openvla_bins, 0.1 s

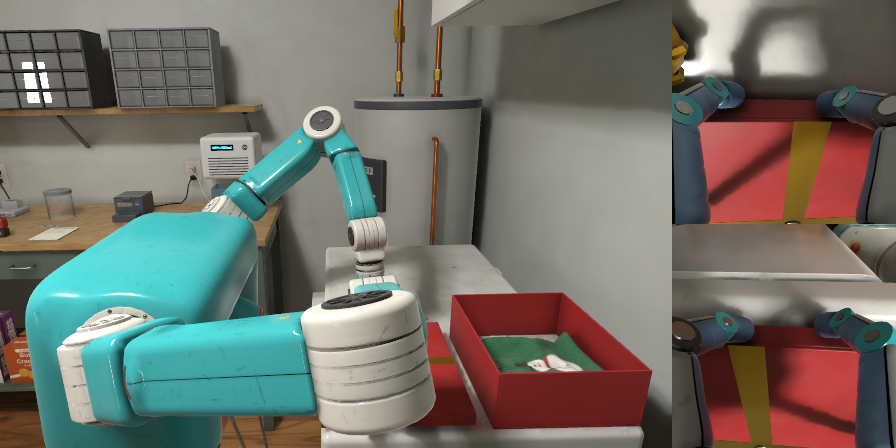R 77 302 730, 10 90 42, -71 -23 66, 120, tips 0 -35 120, 37 0 124, 0 98 106, -100 0 105. L 85 231 963, 9 98 16, 68 -18 71, 122, tips 0 37 119, 44 0 123, 0 -98 106, -98 0 106. Base. Camera 529, -2 -96 -29

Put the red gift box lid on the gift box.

128 125 127 128 128 128 237 128 128 128 128 128 128 128 128 128 128 128 128 128 125 127 128 128 128 242 128 128 128 128 128 128 128 128 128 128 128 128 128 128 128
